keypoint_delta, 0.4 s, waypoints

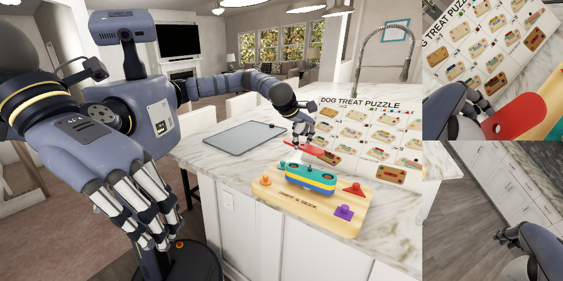R -114 176 196, 0 100 0, 94 0 -34, 96, tips 15 -12 123, 21 106 124, 4 106 125, -13 107 122, -28 104 102. L 299 332 660, 0 100 0, -89 0 -46, 25, tips 15 -19 124, 15 -75 125, 6 -45 63, -11 -43 56, -22 -42 51. Base. Camera 1409, -4 40 92, 100 9 0

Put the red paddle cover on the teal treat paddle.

R500500500 L494503426519499502483499500t501486498i501515497m500500500r500500500l501501500 B500500500
